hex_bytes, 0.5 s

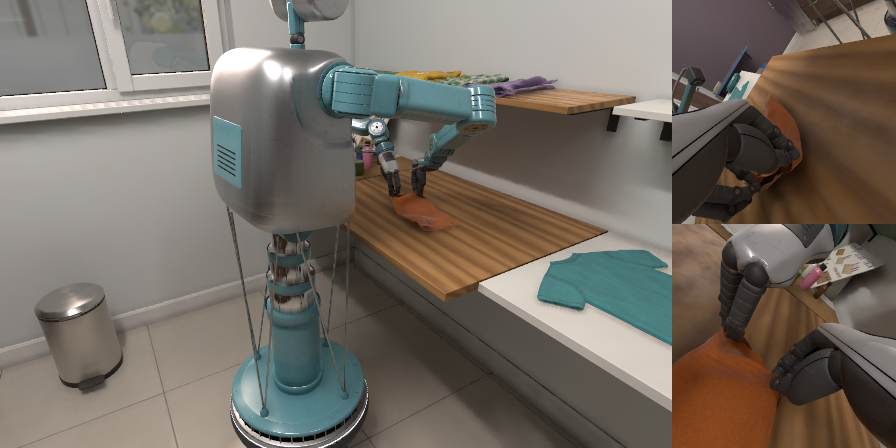R 273 506 1364, -1 100 4, -22 -4 97, 0, tips 17 42 122, 21 55 124, 5 52 123. L 182 501 1361, 16 99 -5, -24 9 97, 0, tips 12 -49 122, 22 -47 124, 4 -49 126. Base. Camera 1328, -1 41 91, 100 2 0

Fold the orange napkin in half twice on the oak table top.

7EF7A17827DF81F7E4FFF8008008008008008008008008007D474C7867E18077E6FFF800800800800800800800800800800800800
